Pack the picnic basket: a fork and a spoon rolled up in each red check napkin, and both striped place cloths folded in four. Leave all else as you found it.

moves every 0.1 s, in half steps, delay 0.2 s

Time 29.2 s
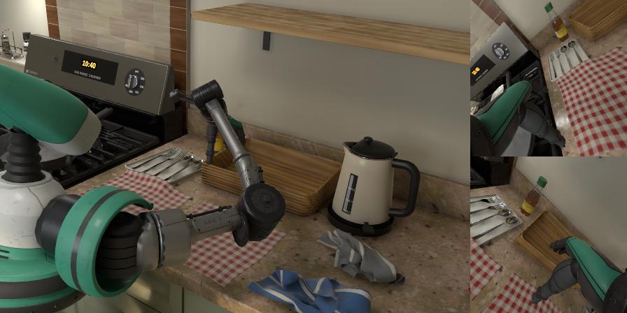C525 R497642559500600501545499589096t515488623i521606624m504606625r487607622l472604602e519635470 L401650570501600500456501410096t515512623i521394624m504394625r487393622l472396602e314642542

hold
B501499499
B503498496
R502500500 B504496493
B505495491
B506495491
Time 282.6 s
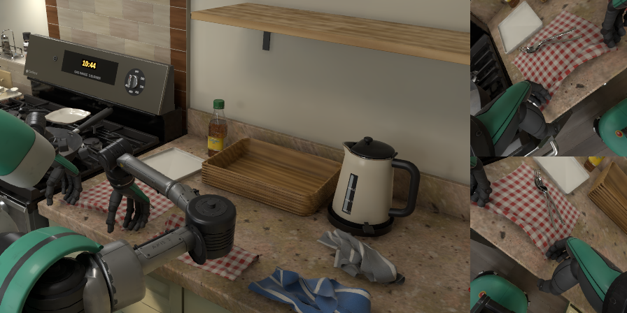C525 R436676516478594474543533584052t515513624i521580626m504581625r487581622l472583610e495630447 L391675545484594470441466427052t515487624i521420625m504420625r487419622l472418610e303631516

R496504482 L494500493
R499502486 L495500495
R500502490 L497500496
Rm499500501 Li501500500
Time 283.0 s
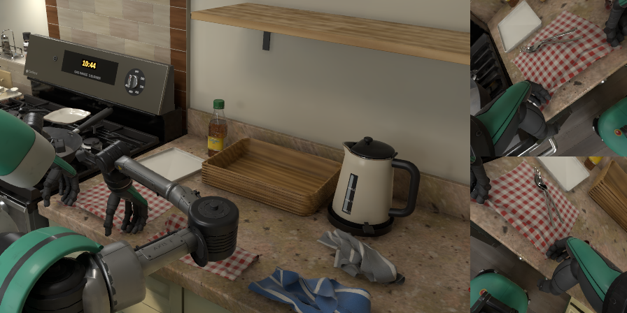C525 R436676513479594474543533584053t515513624i521581625m504581625r487581622l472583610e497630445 L390675543484594470441466427052t515487624i520420625m504420625r487419622l472418610e301631514

L500500498
Ri500500501 Lm500499501
hold
hold
R500500498 L500498500
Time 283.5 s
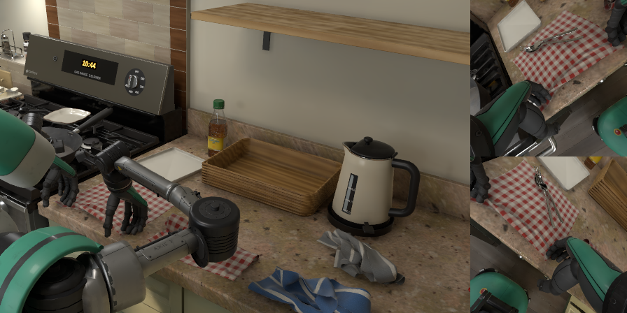C525 R436675512478594473543534584052t515513624i521580626m504581625r487581622l472583610e497630445 L389675542484594470441466427052t515487624i521420625m504420626r487419622l472418610e301631514

R500496498 L500492500
R500486500 L500484500
R502476502m501500500 L500476502m500500499r500499500l500499500
R509470506 L506470509
R519472512 L516468519t500501500i500498500m500499499r500498500l500498500
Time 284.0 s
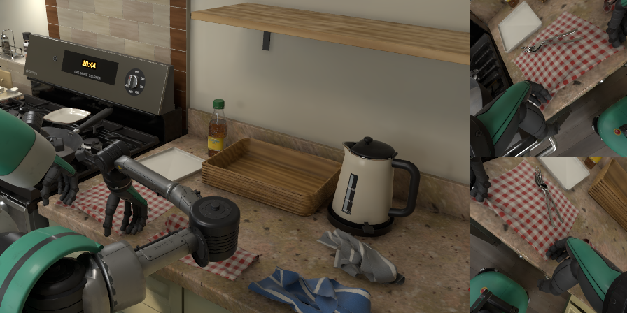C525 R436674512478594473543534584053t515513624i521581626m503581626r487581622l472583610e497629445 L389674543484594469441466427053t515487624i521420625m504419626r487419622l472418610e301631514

R535476521 L529470533m500499500
R547478531 L538474543t500503500i500497500m500498500r500498500l501498500
R554480536 L541474551e552484532
R557480537t500501500m500499499r500499500 L543472552t500503500m500498500r500498500l500498500
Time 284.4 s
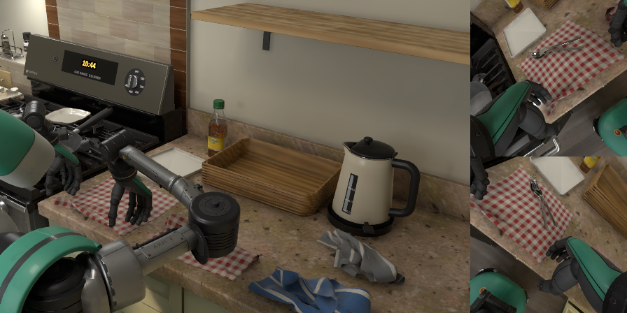C525 R440669514478594473543534583053t515513624i521581626m504581626r487581622l472583610e497627444 L393667546484594469441466427054t515487624i521418625m504418625r487418622l472416610e306630518

R557484537504500499500i500499499 L545474552500498500500i500499500m500498500
R553488538507500496500t500502500i500498500m500498500r500498500l500499499 L549480547500494500500t500502500i500498500m500497500r500498500l500498500
R552494542511500496500t500505500i500498500l500498499 L556486542502490500500m500498500r500498500
R548500545517500492500t500502500i500498500r500498500l500499500 L562492534502486500500t500502500i500497500m500498500r500497500l500498500
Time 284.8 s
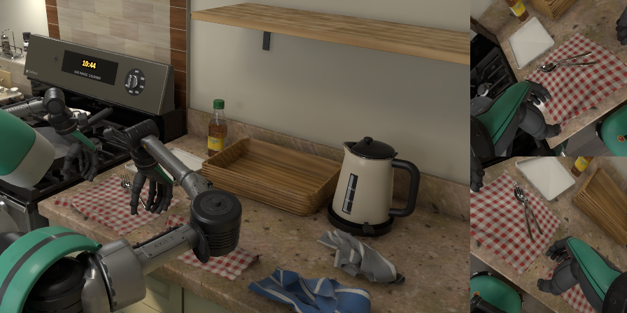C525 R452665522478594473543534584052t515513624i521581626m504580625r487581622l472583610e498626443 L402662557484594468441465427059t515490624i521416625m504416625r487416622l472413610e317627524

R546506546521500492500t500504500i500497500m500499500l500498500 L566498531502482500500r500498500
R542508546522500489500t501508499i500495499m500497499r500497500l500497500 L565500529502480500500t501503500i500498500m500498500r500498500l500498499e564488513
R542508546522500489500t500501500i500499500m500499500 L567500529502480500500
R542508544523500491500t500505500i500497500m500497500r500497500l500498500 L567498529502480500500t500502500i499498500m500498500r500498500l500497499
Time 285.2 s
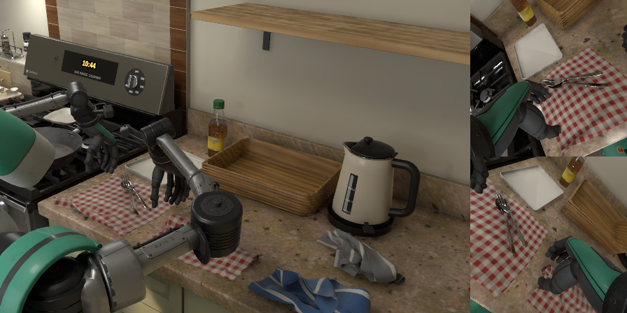C525 R462664532483597484544522587046t515517624i521578625m504579625r487579622l472581609e498626443 L415660565487594467449465422064t514492624i522413625m504414625r487413622l472412610e332626529

R541508543523502491500t499498500i500500501 L563500528502482500500
R537506541521502492500t500502500i500498500m500499500l500499500 L558500525502484500500t500501500m500498500l499496499
R527504531515500493500t500498500i500499500m500499500 L542500518502486500500t500501500i500499500r500499500
R516504519511500496500i500500499 L527500511502490500500
